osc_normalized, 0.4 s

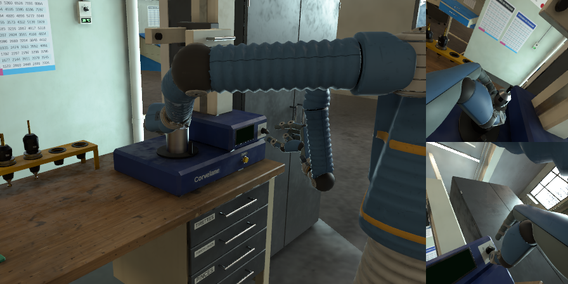R 679 -226 150, 100 0 0, 1 -80 60, 23, tips 26 41 198, 28 109 200, 11 70 120, -18 65 107. L 910 135 231, 30 -84 -46, -94 -35 3, 33, tips 26 -33 198, 27 -114 200, 11 -72 101, -19 -69 90. Camera -203 1181 636, 63 -71 -31, -75 -66 1

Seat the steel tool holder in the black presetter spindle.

[0.000, 0.000, 0.000, 0.000, 0.000, 0.000, 0.70, 0.000, 0.000, 0.000, 0.000, 0.000, 0.000, 0.000, 0.000, 0.000, 0.000, 0.000, 0.000, -0.001, -0.005, -0.012, 0.000, 0.000, 0.000, 0.76, 0.000, 0.000, 0.000, 0.000, 0.000, 0.000, 0.000, 0.000, 0.000, 0.000, 0.000, 0.000]
